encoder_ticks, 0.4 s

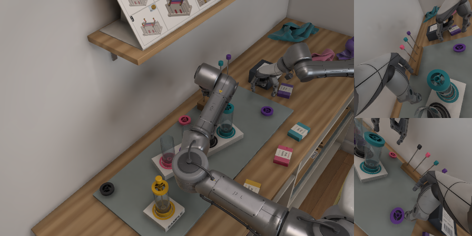R joints 36 80 -24 129 66 -74 45, 580 -358 135, 0 0 -100, 98 18 0, 45, tips 12 9 134, 16 93 136, 7 47 80, -11 43 71. L joints 89 25 -62 85 75 -67 25, 690 -139 178, -1 0 -100, -59 81 1, 45, tips 12 -9 134, 17 -92 136, 7 -47 79, -11 -44 70. Torso joints 646. Base. Camera 92 701 1084, 50 -52 -69, -76 -64 -6
2453,2960,1777,3520,2803,1204,2561,45,12,9,134,16,93,136,7,47,80,-11,43,71,3055,2328,1346,3016,2900,1281,2337,45,12,-9,134,17,-92,136,7,-47,79,-11,-44,70,646,0,0,2048

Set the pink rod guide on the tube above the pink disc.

2449,2960,1777,3521,2801,1206,2561,45,12,9,134,16,92,136,7,47,80,-11,43,70,3027,2270,1309,2830,2854,1353,2295,45,12,-9,134,17,-92,136,7,-48,79,-11,-44,71,648,0,0,2048
